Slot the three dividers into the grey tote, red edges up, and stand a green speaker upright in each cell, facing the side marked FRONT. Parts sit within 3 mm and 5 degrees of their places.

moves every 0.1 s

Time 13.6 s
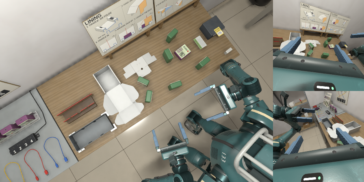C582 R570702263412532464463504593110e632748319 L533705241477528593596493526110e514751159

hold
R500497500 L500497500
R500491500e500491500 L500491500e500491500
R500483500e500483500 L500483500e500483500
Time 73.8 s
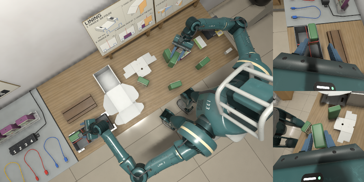C582 R557762339468573440412500547037e646744380 L418777234432573491486499599064e502735182

L529497523501520499500
L528498523501519500500
L528499524500520500500
L527499525500520499500
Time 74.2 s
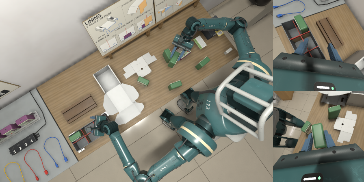C582 R557762339468573440412500547037e646744380 L430776245433573511516499599064e506729175

L527500526500520499500
L527500526500519500500
L527500526500519500500
L528500527500520500500
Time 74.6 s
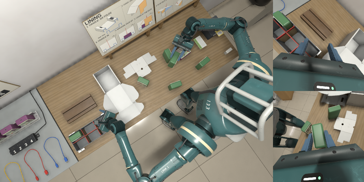C582 R557762339468573440412500547037e646744380 L442776256439573530543499590064e507727172

L528500526500520500500
L528500526500520499500
L528500526501519499500
L528500526501519500500
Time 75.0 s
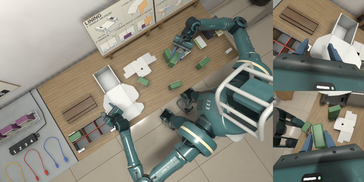C582 R557762339468573440412500547037e646744380 L454776267450573546567499574064e508726172

L529501524500520500500
L531500523500520500500
L531500520500519500500
L532500518500519500500
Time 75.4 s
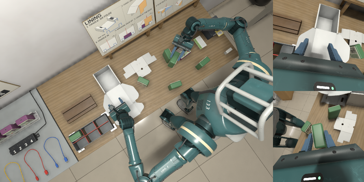C582 R557762339468573440412500547037e646744380 L467776276465573558586500552064e507727173

L534500516500520499500
L536500514500520499500
L536500512500519500500
L536500511501519500500
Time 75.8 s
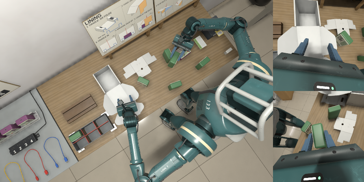C582 R557762339468573440412500547037e646744380 L483776282483574566597500525064e507728173

L537500510501520500500
L538500509500520500500
L537500509500520500500
L537499509500520499500
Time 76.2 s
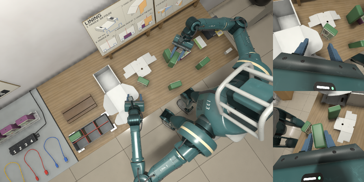C582 R557762339468573440412500547037e646744380 L499776286503573568600500496064e506730174

L538500509500520499500e494506510
L537500509500519500500e494509510
L537500508500519500500e494513513
L537500507500519500500e494514513
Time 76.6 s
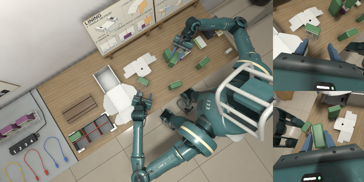C582 R557762339468573440412500547037e646744380 L515776290522573564595500467064e504734179

L537499508500520500500e492514518
L537500508500520500500
L536501508500519499500
L535502508500519499500
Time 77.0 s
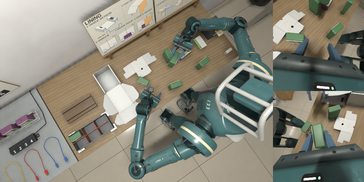C582 R557762339468573440412500547037e646744380 L531777293540573555581499441064e501740187

L535503509500519500500
L534505510500519500500
L534506511500520500500
L533507511500520500500
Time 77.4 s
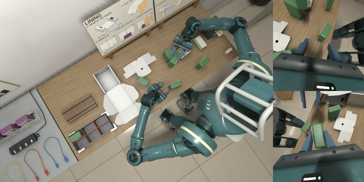C582 R557762339468573440412500547037e646744380 L543778297553573543564500423064e498749201

L533508511500519500500
L532508512500519500500
L530508511500518500500
L523507509500514500500
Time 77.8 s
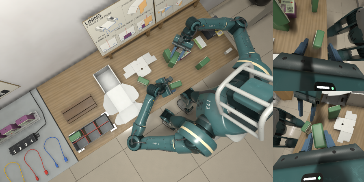C582 R557762339468573440412500547037e646744380 L557782302563573527539500408064e498756218

L515504506501509500500
L508502503501505500500
hold
hold
hold
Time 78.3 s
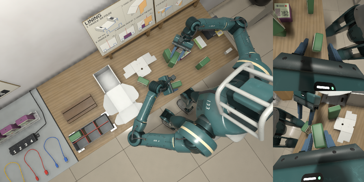C582 R557762339468573440412500547037e646744380 L561783303565573521531500405064e499758223

hold
hold
hold
L500501500
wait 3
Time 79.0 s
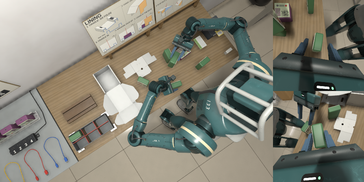C582 R557762339468573440412500547037e646744380 L561784303565573521531500405064e499758223

L505506500500499500500
L511514501
L512519502500499500500
L509521502500499500500
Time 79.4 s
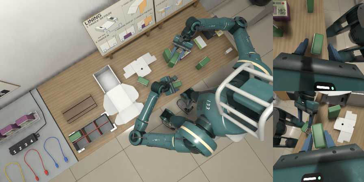C582 R557762339468573440412500547037e646744380 L565790304564573522532500405064e501760223

L506520501
L503515500
L502508500
hold
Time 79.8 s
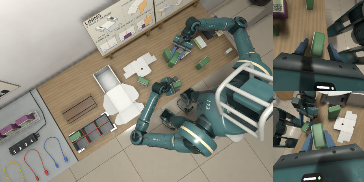C582 R557762339468573440412500547037e646744380 L566795304565573522533500405064e503763223

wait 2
L499500500500500500460
L499500500500500500460
L500500500500500500460
L500499500500500500460
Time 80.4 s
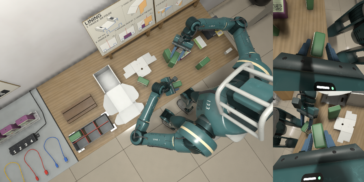C582 R557762339468573440412500547037e646744380 L566795304565573522533500406046e503763223

L500499500500500500460
L500500500500500500462
hold
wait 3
Le503504500
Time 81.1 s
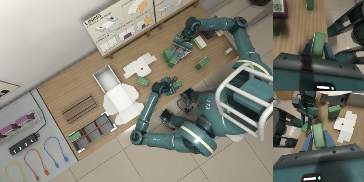C582 R557762339468573440412500547037e646744380 L566795304565573522533500405037e503763223

Le510514498
Le517522498
L501500500e521525498
Le522525499
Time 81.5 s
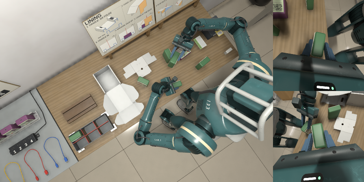C582 R557762339468573440412500547037e646744380 L566795304564573522533500405037e509771222

Le523523500
hold
Le507506500
hold
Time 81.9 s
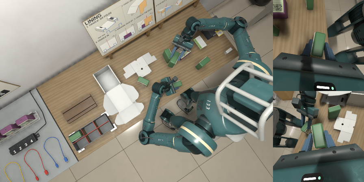C582 R557762339468573440412500547037e646744380 L566795304564573523533500406037e515777222

hold
R508498511 L500492499
R517496524 L500484499
R526495535 L500473500
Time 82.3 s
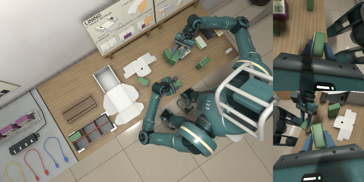C582 R561761344468573440412500547037e650743380 L566792304564573523533500406037e514777223

R531495541 L499467500500499499500
R533495545 L490469497500493499500
R533496545 L481477494500487500500
R533498545 L475483491500483500500
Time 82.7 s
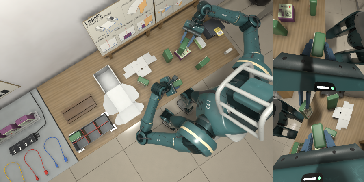C582 R574759362468573440412500547037e662738379 L562780303562573529542500409037e511773222

R533499545 L473487490500481500500
R533500545 L472488490500481500500
R532500545 L471488490500481500500
R527500538 L472489490500481500500
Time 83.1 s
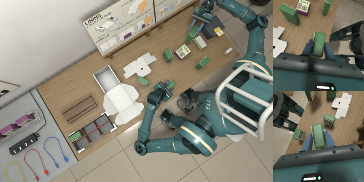C582 R589759382468573440412500547037e669735378 L550774299551573545566500425037e508768208

R522499530 L472489489500481500500
R513499517 L472488489500481500500e501489471
L471488489500481500500
L471488489500481500500
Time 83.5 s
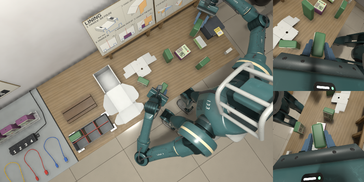C582 R595759390468573440412500547037e670734378 L538770294537573558584500446037e508763196

L471488488500481500500
L470488488500480500500
L471489488500481500500
L471490488500481500500
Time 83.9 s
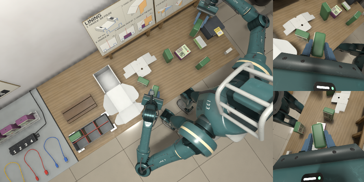C582 R595759390469573440412500547037e670734378 L525765289519573566596500473037e509755184

L470491488500481500500
L469492487500481501500
L470494486500481501500
L470495486500480500500e508491484
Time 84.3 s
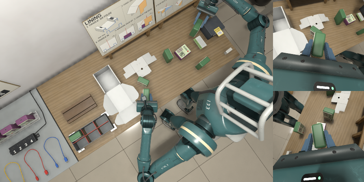C582 R595759390469573440412500547037e670734378 L514762284502573568600500497037e511747175

L469497486500480500500
L469498486500481500500
L469499485500481500500
L469499484500481500500
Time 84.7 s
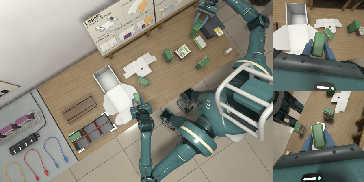C582 R595759390469573440412500547037e670734378 L501761278483573566597500526037e515747171

L469499484500481500500
L470500485500481500500
L470500485499481501500
L470499484499481501500
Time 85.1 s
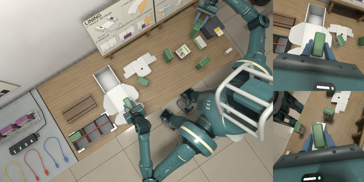C582 R595759390469573440412500547037e670734378 L488761272465573559586499552037e516748170

L470499483500481500500
L470500483500480500500
L470499484500481500500
L470499484500481501500
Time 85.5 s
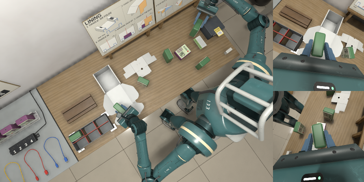C582 R595759390469573440412500547037e670734378 L475761265450573546567500574037e515748171

L471499483500481501500
L472499483500481500500
L472500483500481500500
L471500483500481500500
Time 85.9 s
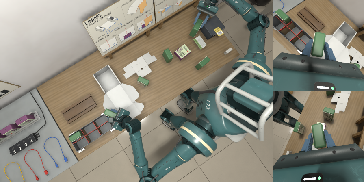C582 R595759390469573440412500547037e670734378 L460761257438573528540500592037e513746173

L472499483500481500500
L472499483500481500500
L473499484500481501500
L473499483500481501500
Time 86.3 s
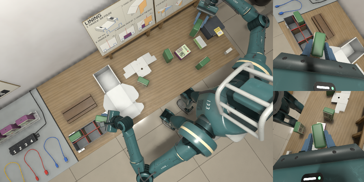C582 R595759390469573440412500547037e670734378 L449761250433573511516500599037e509747178

L473499483499481500500
L473500483500481500500e489498516
L473499484500481501500e488491512
L474499483500481501500e488488512
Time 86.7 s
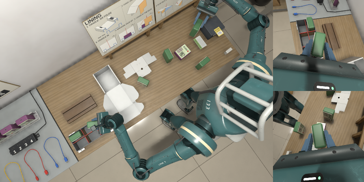C582 R595759390469573440412500547037e670734378 L436761242433573489484500599037e504746185

L476500484500481500500e488490514
L479503486500482500500e489491515
L482507487500482501500e490493515
L487509490500484501500e492494513
